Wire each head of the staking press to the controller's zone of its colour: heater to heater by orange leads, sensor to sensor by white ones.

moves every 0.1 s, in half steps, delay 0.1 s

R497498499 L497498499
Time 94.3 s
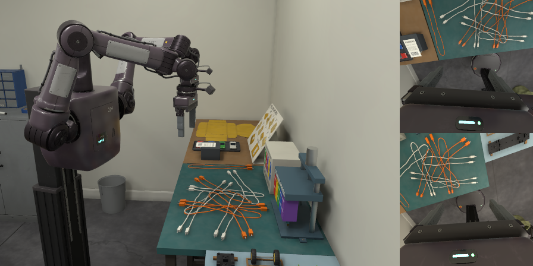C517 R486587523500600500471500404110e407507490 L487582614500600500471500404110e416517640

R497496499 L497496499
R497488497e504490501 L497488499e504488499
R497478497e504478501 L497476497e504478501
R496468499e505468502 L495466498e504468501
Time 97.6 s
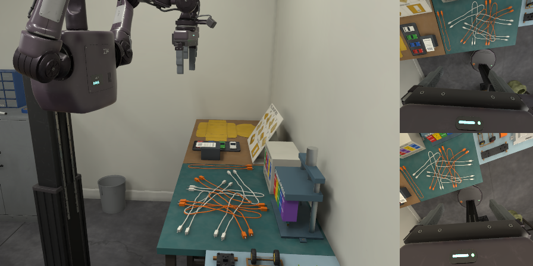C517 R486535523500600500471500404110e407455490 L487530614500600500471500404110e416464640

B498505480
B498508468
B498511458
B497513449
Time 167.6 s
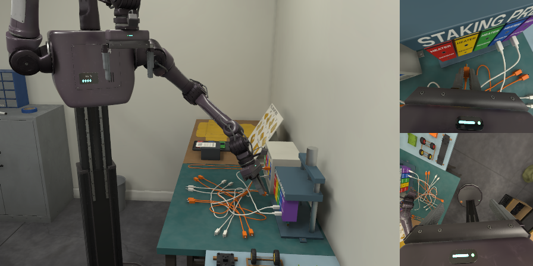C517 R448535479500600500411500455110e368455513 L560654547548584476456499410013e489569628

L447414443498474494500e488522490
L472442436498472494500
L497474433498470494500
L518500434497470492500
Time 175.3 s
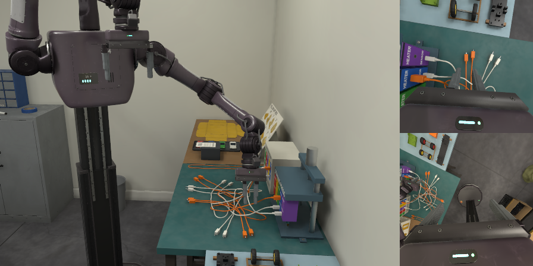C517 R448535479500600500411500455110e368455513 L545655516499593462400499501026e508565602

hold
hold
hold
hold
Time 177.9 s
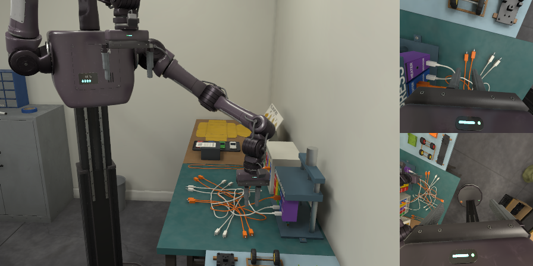C517 R448535479500600500411500455110e368455513 L545653508500600495400500494026e509567576

L497556486511498500500
L498548488508498499500
L496538495
L496532501
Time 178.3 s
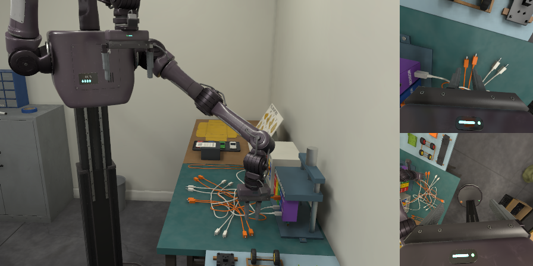C517 R448535479500600500411500455110e368455513 L545666505499600502400499492026e505568562

L497532503
L498532501
L497526497
L495520498
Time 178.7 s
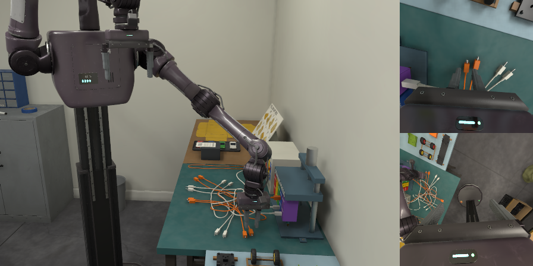C517 R448535479500600500411500455110e368455513 L545674505499600501400500492026e502568555

L494510502e490494472
L495502504e493500486
Le495502493
hold
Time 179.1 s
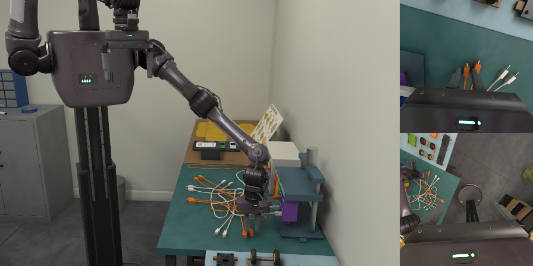C517 R448535479500600500411500455110e368455513 L545676505499600502400500492026e500568552

hold
hold
hold
hold
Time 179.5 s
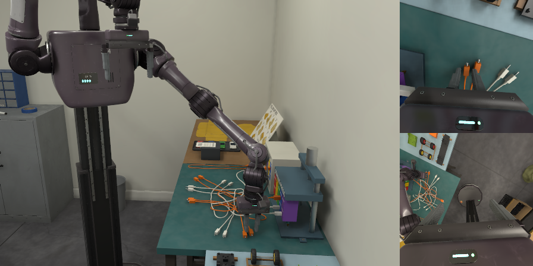C517 R448535479500600500411500455110e368455513 L545676505500600502400500492026e500568552

hold
L493492505500500500500
hold
hold
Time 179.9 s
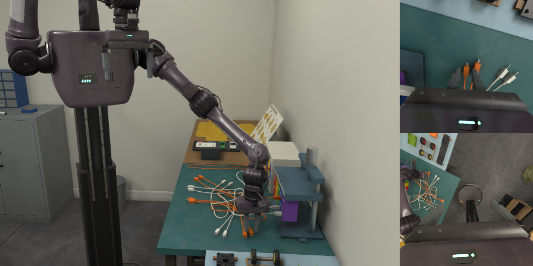C517 R448535479500600500411500455110e368455513 L545676505500600502400500492026e501568553

L492496503
hold
L494496502500500500474
hold
L494494502
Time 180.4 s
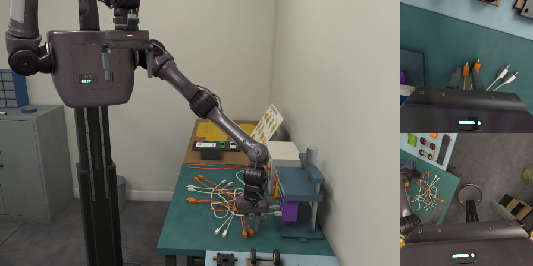C517 R448535479500600500411500455110e368455513 L545676505499600502400499492026e500568552

hold
hold
hold
L495494504
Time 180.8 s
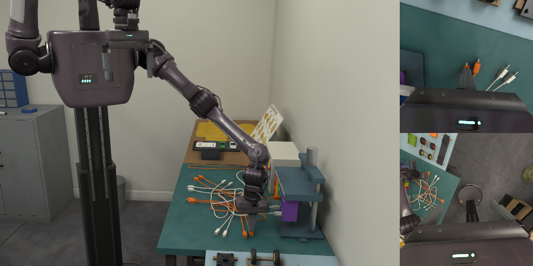C517 R448535479500600500411500455110e368455513 L545676505499600502400499492000e500568553

L495486504
L495472504
L496442508499496498500
L498416511496492499500
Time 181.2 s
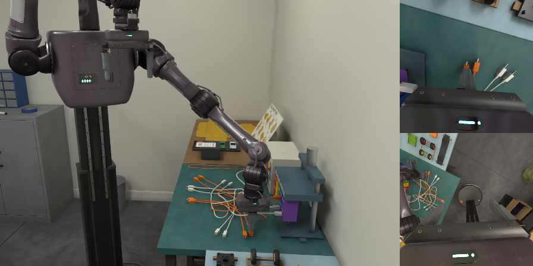C517 R448535479500600500411500455110e368455513 L545673505499600502400500492000e502568556

L505410513489476498500
L512418510479458495500
L520436508473442491500e502512587
L525452506467430486500e489518587
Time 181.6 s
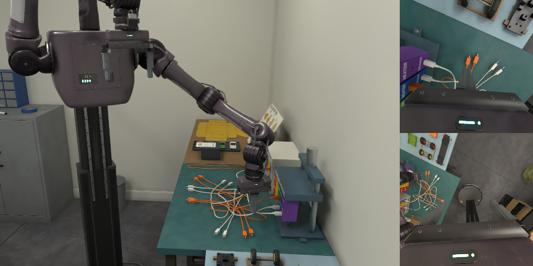C517 R448535479500600500411500455110e368455513 L547656507503600493403501474000e508569575

L527462505467424480500
L530466506470424475500
L530472506474424471500
L530480506478424468500
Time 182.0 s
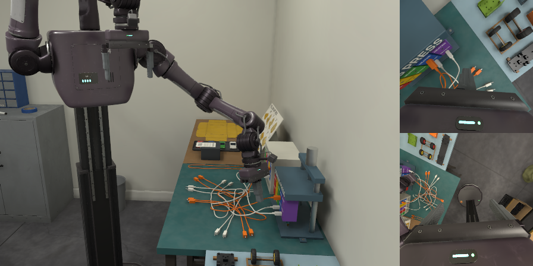C517 R448535479500600500411500455110e368455513 L553647508525594477432501427000e505572594

L528496507484428468500
L524514508490436467500
L519528506495452474500
L514536503498472484500
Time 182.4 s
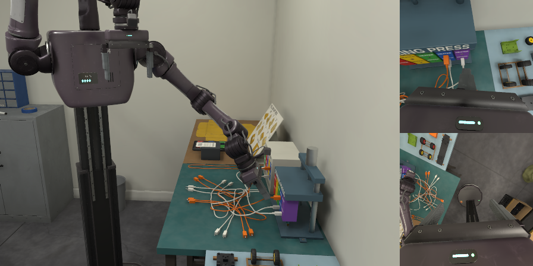C517 R448535479500600500411500455110e368455513 L560646509557582488479500402000e501576597

L510526503499486492500
L503514503
hold
L498498501
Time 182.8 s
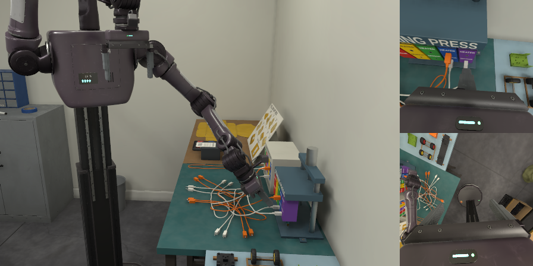C517 R448535479500600500411500455110e368455513 L563652510564577496494500400000e500577592

hold
hold
hold
hold
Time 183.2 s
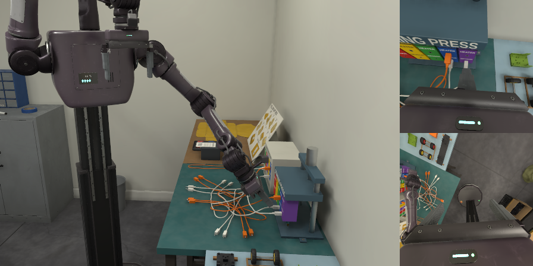C517 R448535479500600500411500455110e368455513 L563652510564577496493500400000e501577592

L496498501
hold
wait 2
L498498501
L500500500
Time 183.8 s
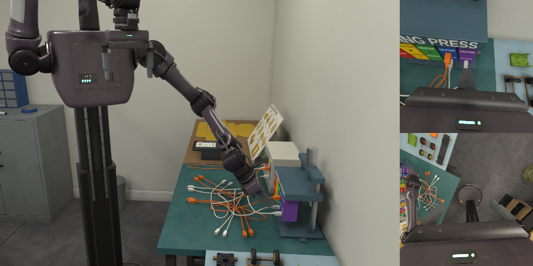C517 R448535479500600500411500455110e368455513 L563653510564577496493500400000e500577592

hold
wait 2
L496496501500500500526
L496494501
L496486501500502500500
